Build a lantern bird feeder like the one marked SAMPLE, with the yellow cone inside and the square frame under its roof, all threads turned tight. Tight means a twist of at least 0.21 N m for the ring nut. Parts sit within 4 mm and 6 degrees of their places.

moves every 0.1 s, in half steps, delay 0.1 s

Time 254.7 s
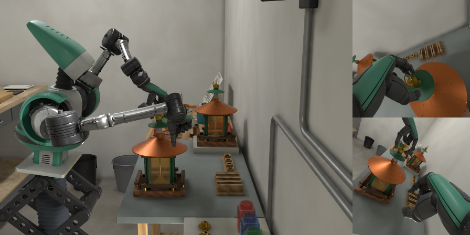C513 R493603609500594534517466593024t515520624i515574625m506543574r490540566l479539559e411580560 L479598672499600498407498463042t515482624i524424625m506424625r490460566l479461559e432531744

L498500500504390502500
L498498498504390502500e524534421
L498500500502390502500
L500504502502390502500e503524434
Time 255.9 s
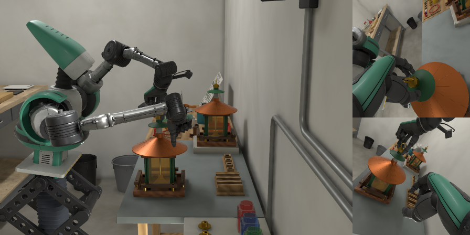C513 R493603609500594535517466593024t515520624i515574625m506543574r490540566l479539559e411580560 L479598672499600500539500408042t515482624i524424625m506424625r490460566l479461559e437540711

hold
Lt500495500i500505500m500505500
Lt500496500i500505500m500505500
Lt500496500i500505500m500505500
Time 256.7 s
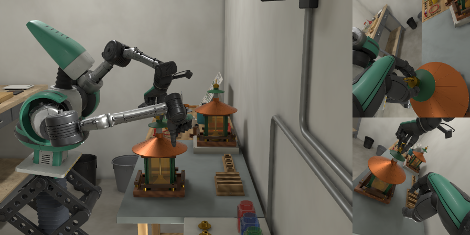C513 R493603608500594535517466593024t515520624i515574625m506543574r490540566l479539559e411580560 L479598672498600500539500408023t516473625i524435626m506435626r490460566l479461559e437540711

Lt500495499i499502499m500503499r500500499
Lt500492498i499503499m500505498r500500497l500500498
Lt501493498
L498500500498532500500i500504499r500500497l501500497e506496520
L498500500498578500500r500500497e519496552
L500500502498602498500t499494499l501499498e528500575
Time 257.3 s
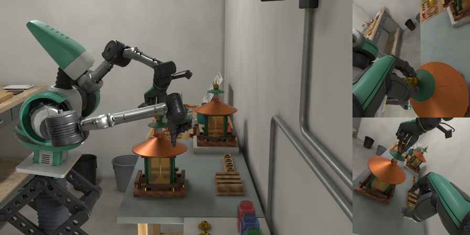C513 R493603608500594535517466593024t515520624i515574625m506543574r490540566l479539559e411580560 L479598672498600500530500405021t516471624i524436626m506435625r491460563l479461557e437540713

L500498500498608498500t498493498i499504499r500500497l500500498
L498498500498610498500t498491498i499504499l500500498e492474572
L498498500498610498500m500504499r499500497l500500498
L498498500498610498500l500499498
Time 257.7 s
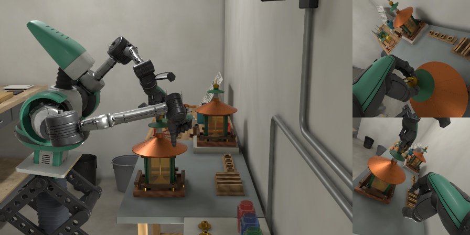C513 R493603608500594535517466593024t515520624i515574625m506543574r490540566l479539559e411580560 L479598671498600499452499412020t517471624i524437625m506436625r491460560l479461554e439537728

L498500502498608500500m500505498r500499498l500499498
L500500502498608500500r500499498
L500500502498610500500
L498500502498610498500r500499499l500499499e506550602
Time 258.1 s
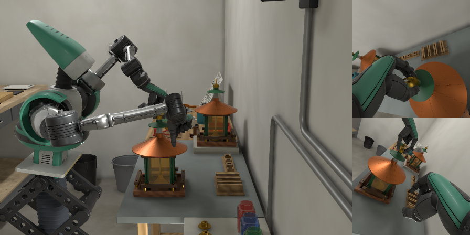C513 R493603608500594535517466592024t515520624i515574625m506543574r490540566l479539559e411580560 L479599671498600499403498476020t516471624i524437625m506436625r490459557l479460552e440539750

L500500502498608500500
L500500502498608500500e508566576
L500500502498606500500t498492497r499498499
L500498500498604500500
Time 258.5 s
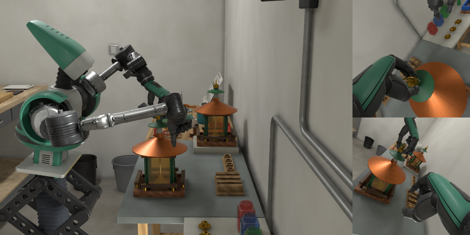C513 R493603608500594535517466593024t515520624i515574625m506543574r490540566l479539559e411580560 L479599671499600500417499556020t516471624i524436625m507435625r490458557l478459551e442551769

L502500500498604502500e536586511
L502500502498606502500t498493499m500505499
L502500502498608502500t498492498
L502500500500610502500t498491498
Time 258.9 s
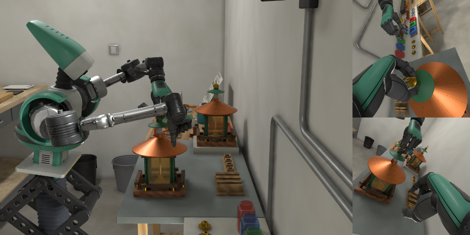C513 R493603608500594535517466593024t515520624i515574625m506543574r490540566l479539559e411580560 L479599671500600500481500598020t516471624i524437625m507435625r490457556l478459551e448568773

L502500500500612502500m499505498e542530421
L502500498500612502500
L502500498500612502500e528500397
L502500498500612502500
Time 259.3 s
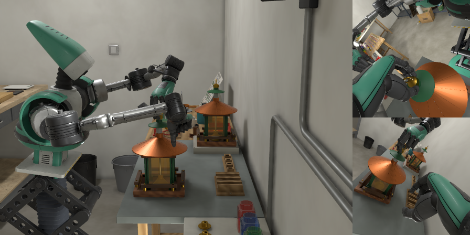C513 R493603609500594534517466593024t515520624i515574625m506543574r490540566l479539559e411580560 L479599671500600499560501580020t516471624i524437625m506435626r490457556l478459551e457576757

L500500498500612500500e508484392
L498500496502596502500e492448408
Re502498500 L498500496502572502500e474412433
L496500496502554500500e461402443
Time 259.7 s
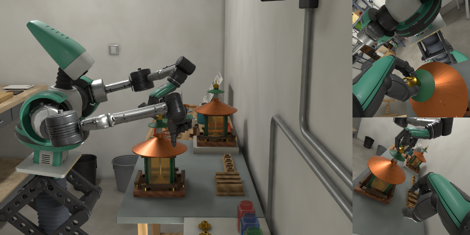C513 R493603609500594534517466593024t515520624i515574625m506543574r490540566l479539559e411580560 L479599671499600499599501514020t516471624i524436625m506435625r490457556l478459551e459570737

L496500496502546500500e449404435
L498500498500544500500t497492498e444416431
L498500498500530498500t499496499i500501499m500501499e459448451
L498500498500512498500t500499500i500499500m500499500
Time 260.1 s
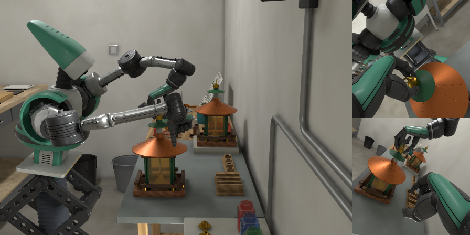C513 R493603609500594534517466593024t515520624i515574625m506543574r490540566l479539559e411580560 L479599672499600499597501476020t516471624i524437625m506436625r490457556l478459551e449550724

Lt500501500m500498500
L498500500502500500500t499501500i500498500m500498500
Lt499502500i500497500m500497500
Lt499504500i500496500m500496500
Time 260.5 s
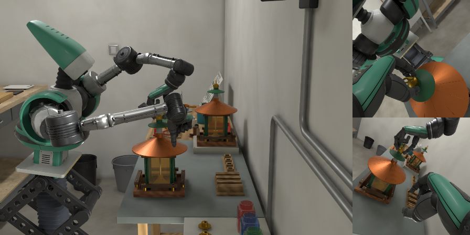C513 R493603609500594535517466593024t515520624i515574625m506543574r490540566l479539559e411580560 L479599672499600498596500471023t517473625i524436625m506434625r490457556l478459551e447548722

Lt499510499i500490500m500491500r500502504l500501502
Lr500501503l501502505
Lt499505500r500502507l500501504
Lt499500500r500500504
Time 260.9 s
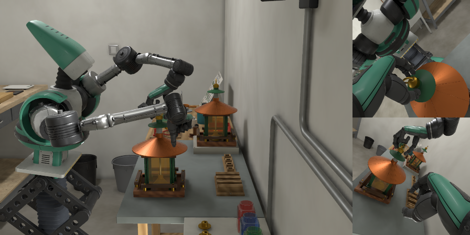C513 R493603608500594535517466593024t515520624i515574625m506543574r490540566l479539559e411580560 L479599672499600499596500471040t516482624i524427625m506426625r490458559l478460553e447548721

L502498498500468502500r500500504l500500502
L500498498502422502500t500499500r500500502
L500500502502396502500r500500502l501500502e526522605
L500498504500390500500r500500502e519524622
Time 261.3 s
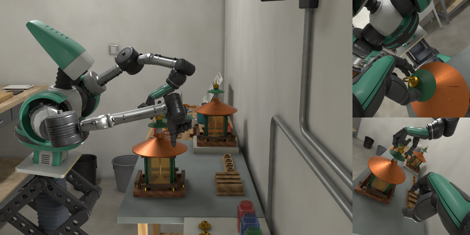C513 R492603608500594535517466592024t515520624i515574625m506543574r490540566l479539559e411580560 L479599671499600500600501498042t515482624i524425625m506425625r490459564l478460557e449550727

L498498502500390500500l500500502e505528630
L498496500500388500500r500501501l500500501e497532622
L498496500500388500500e487534614
L498496502500388500500l501501501e478526600
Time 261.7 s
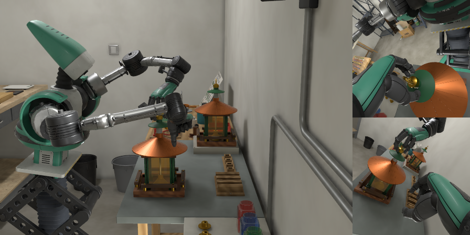C513 R493603609500594535517466593024t515520624i515574625m506543574r490540566l479539559e411580560 L479599671499600501569500572042t515482624i524425625m506425625r490459566l478460559e451555753

L500498502500388500500
L500498500498390498500
L496498498498394498500e433426529
L496498498500396500500
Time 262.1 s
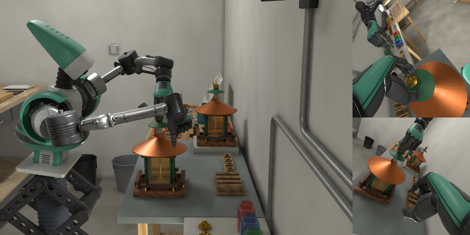C513 R493603609500594535517466593024t515520624i515574625m506543574r490540566l479539559e411580560 L479599672498600500493499600042t515482624i524425625m506425625r490460566l479461560e443554770

L498498500502398500500e423398466
L498500500502400500500
L500500500502398498500e436416425
L502500500502394498500e472450425
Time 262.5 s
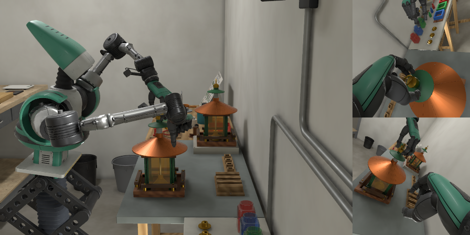C513 R493603608500594535517466593024t515520624i515574625m506543574r490540566l479539559e411580560 L479599671497600499426498567042t515482624i524425625m506425625r490460566l479461560e427534765

L502500502502390498500e510482426
L502500502502388500500e538506425
L502498500502388500500e556524423
L502498498504390500500e568542422
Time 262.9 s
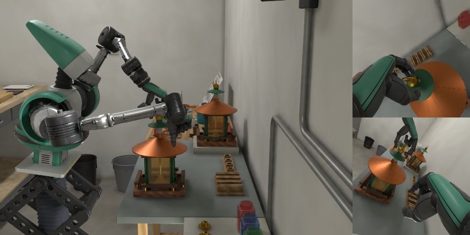C513 R492603608500594535517466593024t515520624i515574625m506543574r490540566l479539559e411580560 L479599672498600498400498492042t515482624i524425625m506425625r490460566l479461560e427528749

L500498500504390502500e552538415
L500500500504390502500
L498500500504390502500
L498500500502390502500e534546433
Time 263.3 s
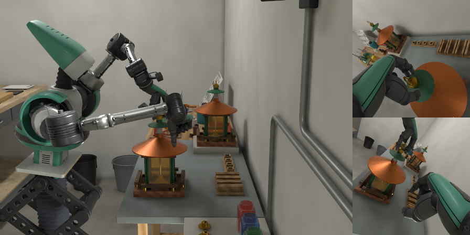C513 R493603608500594534517466593024t515520624i515574625m506543574r490540566l479539559e411580560 L480598672499600499439498421042t515482624i524425625m506425625r490460566l479461560e438535732

L498500500502390502500e519538438
L500504502504390504500e484510426
L500498500504408502500e466494429
L498494498500450498500
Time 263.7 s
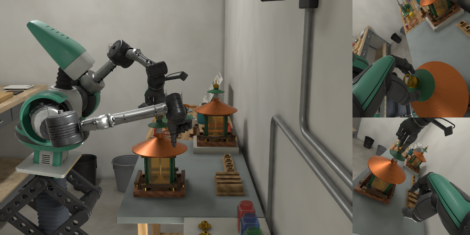C513 R493603609500594534517466593024t515520624i515574625m506543574r490540566l479539559e411580560 L479599672498600500518500402042t515482624i524425625m506425625r490460566l479461560e440541716

hold
hold
L502502502500502502500
hold
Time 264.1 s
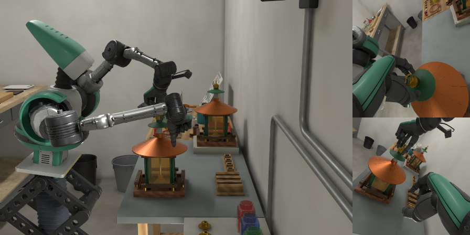C513 R492603608500594535517466593024t515520624i515574625m506543574r490540566l479539559e411580560 L479598672499600499540500408042t515482624i524425625m506425625r490460566l479461560e437540712

hold
L498498500t500496500i500504500m501504500
hold
Lt500496500i500504500m500504500
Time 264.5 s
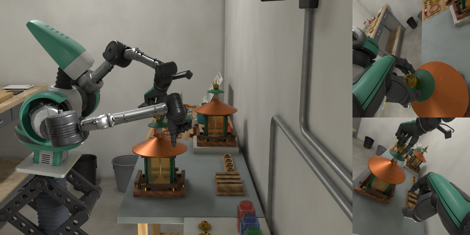C513 R493603608500594535517466593024t515520624i515574625m506543574r490540566l479539559e411580560 L479598671498600500539500408041t515481624i524425625m506425625r490460566l479461560e437541712

Lt500497500i500504500m500505500
Lt500497500i500504500
Lt500497500i500504500m500505500
Lt500497500i500504500m500505500
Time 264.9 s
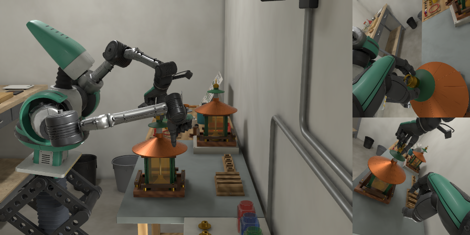C513 R493603608500594535517466593024t515520624i515574625m506543574r490540566l479539559e411580560 L479598672498600500539500408030t515477624i524431625m506432625r490460566l479461560e437541712

Lt500496500i500504500m500505500
Li500504500m500505500
Lt500496500i500504500m500499500
Lt499500500i499500500m500501500
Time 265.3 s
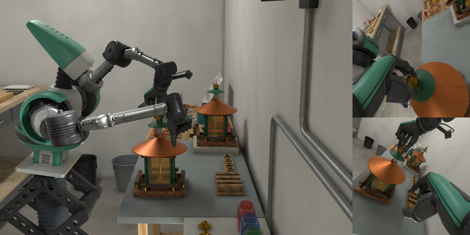C513 R493603608500594535517466593024t515520624i515574625m506543574r490540566l479539559e411580560 L479598672498600499539500408023t515473625i524436626m506435626r490460566l479461560e437541712

Lt500495499i499501500m500503499l500500499
Lt500493498i499503499m500505498r500500497l500500498
Ll501500497
L498500500500516500500t500493499i500504499m500505499r500500497
L498500500500560500500r500500497l501499497e509494534
L498500500498596500500e529502567
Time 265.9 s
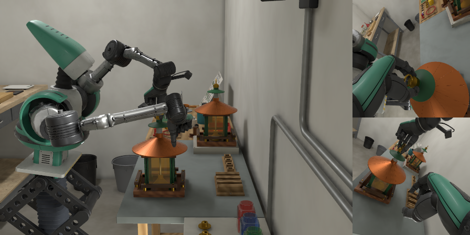C513 R493603608500594535517466593024t515520624i515574625m506543574r490540566l479539559e411580560 L479598672498600500529500404021t516473624i524436625m507437625r490460563l479461557e437540712

L500498500496608498500t500492498i499504499m499504498r500500497l500500498
L502498500496610498500t500492498i499506498m499504498r500499497l500500498
L500498498498610498500t500490497m500504498l500499498
L500498498498608498500r500499498l500499498
